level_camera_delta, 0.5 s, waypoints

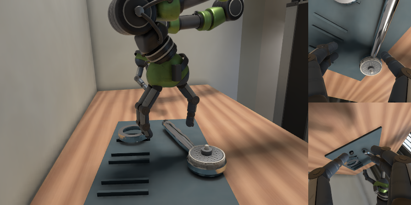R -5 156 745, 22 77 -60, 92 -36 -13, 45, tips 0 -31 145, 12 31 147, -12 31 147. L 25 182 438, 0 100 -2, 91 1 41, 88, tips 0 53 145, 12 -52 146, -12 -52 146. Camera 268, -1 29 96, 100 4 0

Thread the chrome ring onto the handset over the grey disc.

R500500500500500500501t500500500i500500500m500500500 L452500551501401501501t500500500i500500500m500500500
